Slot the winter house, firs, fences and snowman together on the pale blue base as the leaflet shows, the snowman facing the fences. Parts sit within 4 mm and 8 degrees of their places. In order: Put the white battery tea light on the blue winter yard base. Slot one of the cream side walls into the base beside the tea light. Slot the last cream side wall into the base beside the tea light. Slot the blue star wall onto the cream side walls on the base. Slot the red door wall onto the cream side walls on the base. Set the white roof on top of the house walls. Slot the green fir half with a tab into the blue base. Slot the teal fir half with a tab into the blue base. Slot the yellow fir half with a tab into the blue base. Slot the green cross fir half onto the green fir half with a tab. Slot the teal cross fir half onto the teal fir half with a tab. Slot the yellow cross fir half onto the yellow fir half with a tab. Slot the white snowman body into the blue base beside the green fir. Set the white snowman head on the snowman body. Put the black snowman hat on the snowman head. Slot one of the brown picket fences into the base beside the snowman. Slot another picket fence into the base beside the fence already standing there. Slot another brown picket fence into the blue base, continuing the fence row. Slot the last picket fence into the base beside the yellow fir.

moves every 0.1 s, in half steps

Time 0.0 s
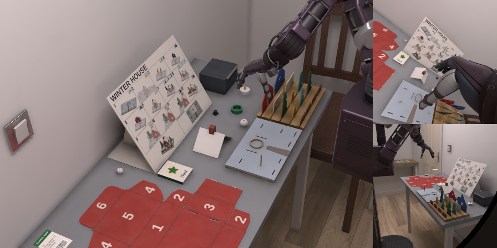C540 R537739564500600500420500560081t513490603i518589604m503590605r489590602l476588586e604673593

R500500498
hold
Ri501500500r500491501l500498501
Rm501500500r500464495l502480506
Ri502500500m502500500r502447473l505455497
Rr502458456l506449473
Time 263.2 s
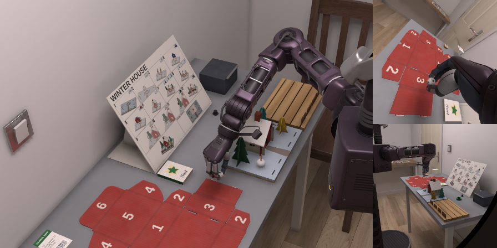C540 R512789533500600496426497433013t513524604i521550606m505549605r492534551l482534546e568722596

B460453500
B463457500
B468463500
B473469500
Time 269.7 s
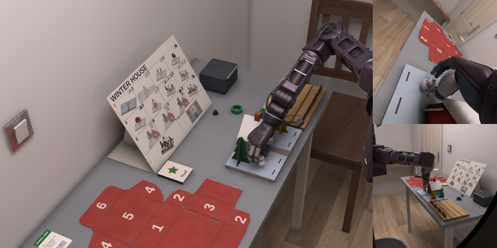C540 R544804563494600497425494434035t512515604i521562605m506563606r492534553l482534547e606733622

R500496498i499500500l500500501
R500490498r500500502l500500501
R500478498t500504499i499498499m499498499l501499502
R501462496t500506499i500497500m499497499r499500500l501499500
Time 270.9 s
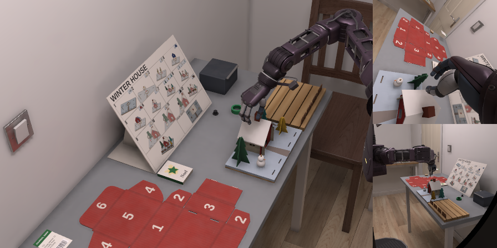C540 R538773578495600498412495453025t513521604i520558605m505558605r492534555l482533550e617723623

R455482602502536498500
R455494604503536496500
R454500606503536496500
R454502606500536498500e484494497
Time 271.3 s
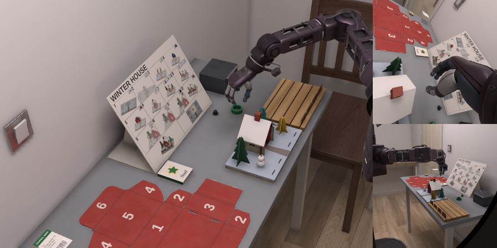C540 R529772600497600500403497476025t513521605i520558605m505558605r492534555l482533550e617724624

R454506606502538498500e477488494
R454510606502538498500
R455516604502536498500
R455528602500536498500
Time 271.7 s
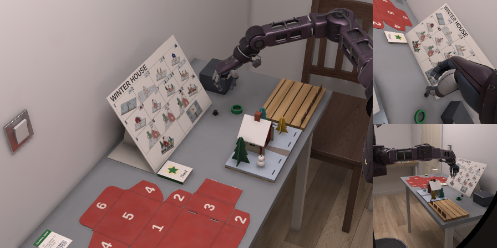C540 R520774622499600500400499501025t513521605i520558605m505558605r492534555l482533550e611722622

R458546592502534498500
R465564577502532498500
R474580559502524500500
R484596538502516500500
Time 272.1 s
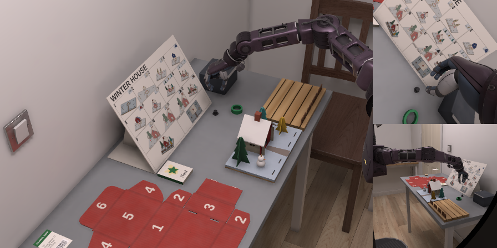C540 R513788637500600499402500521025t513521605i520558605m505558605r492534555l482533550e601726620

R491600521502510500500e464540486
R497592506e472536487
R500572498
R503548496
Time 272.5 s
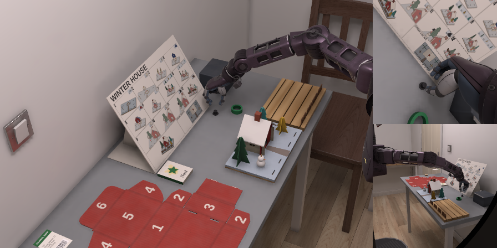C540 R513805638500600500403500524025t513521605i520558605m505558605r492534555l482533550e595733617

R502526498
hold
hold
R501498496
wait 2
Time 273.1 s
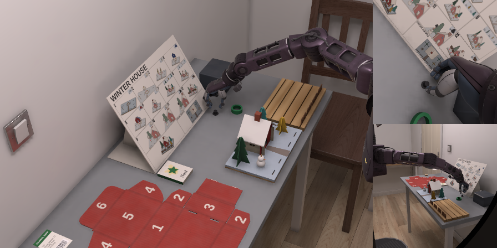C540 R513807639500600500403500524025t513521605i520558605m505558605r492534555l482533550e594735617

hold
hold
hold
R503496496
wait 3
R500506498
